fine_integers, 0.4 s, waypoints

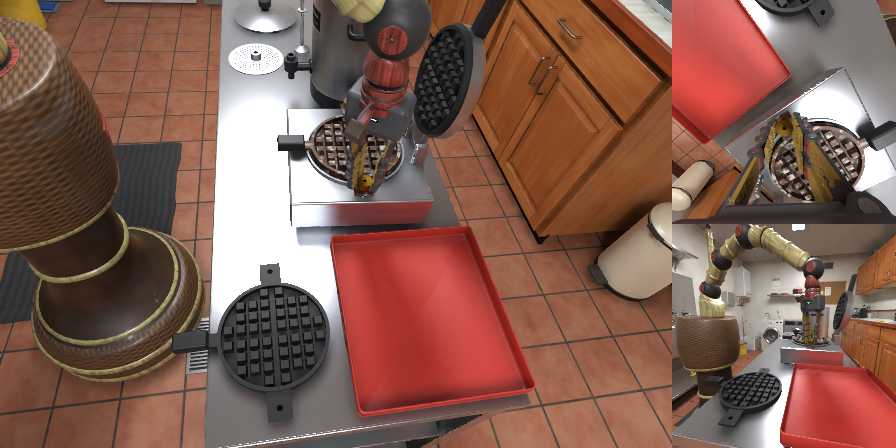R 635 -419 926, 1 1 -100, -65 76 0, 25. Camera 361 -826 1445, 29 51 -81, 92 -39 8
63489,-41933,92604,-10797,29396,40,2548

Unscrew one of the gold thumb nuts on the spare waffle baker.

63453,-41910,92595,-23459,20726,-19,3565
